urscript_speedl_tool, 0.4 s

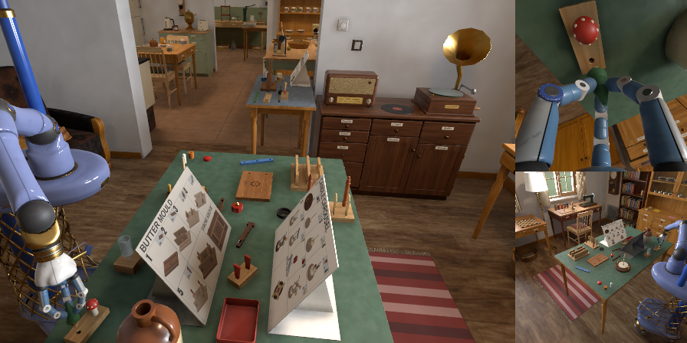R -458 696 528, 15 96 -23, 52 -28 -81, 14, tips 0 -15 146, 13 8 147, -13 7 146. Base. Camera 801, 1 49 87, 100 -1 0

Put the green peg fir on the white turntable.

speedl(in_tool([0.024, 0.046, -0.251, -0.01, 0.01, -0.04]), a=5)
rq_move(255)
set_thumb([0.000, 0.000, 0.000])
set_index([0.000, 0.000, 0.000])
set_middle([0.000, 0.000, 0.000])
set_base([0.000, 0.000, 0.000])
